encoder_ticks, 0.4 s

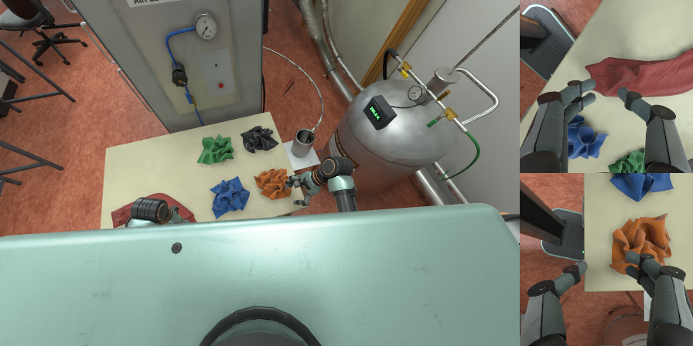R joints -15 5 113 30 -99 -10, 321 -155 892, -5 43 -90, 96 25 7, 55, tips 0 -36 145, 12 35 147, -12 36 147. L joints -33 20 120 14 -84 -119, 250 312 852, 4 4 -100, 62 78 5, 31, tips 0 25 146, 12 -23 146, -12 -23 146. Torso joints 857. Base. Head -4 66. Camera 110 -4 1595, 41 -3 -91, -7 -100 0
1874,2099,3337,2389,923,1934,55,0,-36,145,12,35,147,-12,36,147,1674,2275,3416,2207,1089,699,31,0,25,146,12,-23,146,-12,-23,146,857,0,0,2048,2003,2798

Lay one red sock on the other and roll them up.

1874,2099,3337,2389,923,1934,55,0,-36,145,12,36,147,-12,35,147,1693,2250,3339,2191,1144,669,31,0,25,146,12,-24,147,-12,-23,147,857,0,0,2048,2003,2798
